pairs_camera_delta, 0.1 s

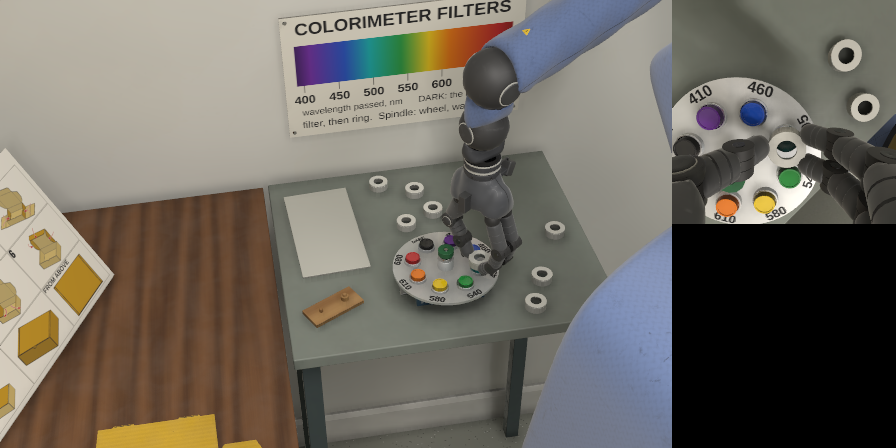R 244 50 1705, 5 76 64, 70 43 -57, 26, tips 0 -25 176, 15 24 178, -15 24 178. Camera 1226, -5 -77 -64

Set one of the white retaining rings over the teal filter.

position x=-1 y=+2 z=+4 grip=-15 thumb thumb_x=+0 thumb_y=+9 thumb_z=-2 index index_x=+0 index_y=-6 index_z=-2 middle middle_x=+0 middle_y=-8 middle_z=-2
